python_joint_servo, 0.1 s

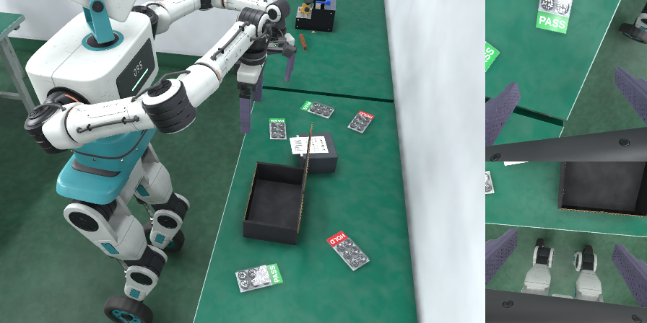R joints 111 3 -90 76 110 -96 74, 438 45 287, 0 0 -100, 0 -100 0, 128. L joints 71 74 -68 98 89 -96 -34, 419 424 132, -5 -5 -100, -84 -54 7, 128. Torso joints 369. Base. Camera 628 -815 1004, -17 67 -72, 97 24 0
right.servo_j([1.941, 0.049, -1.563, 1.325, 1.923, -1.683, 1.298])
right.gripper.move(0.128)
left.servo_j([1.240, 1.294, -1.183, 1.716, 1.556, -1.684, -0.591])
left.gripper.move(0.128)
torso.move(0.369)
base.move(0.000, 0.000, 0.000)

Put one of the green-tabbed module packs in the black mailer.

left.servo_j([1.249, 1.159, -1.185, 1.706, 1.497, -1.692, -0.626])
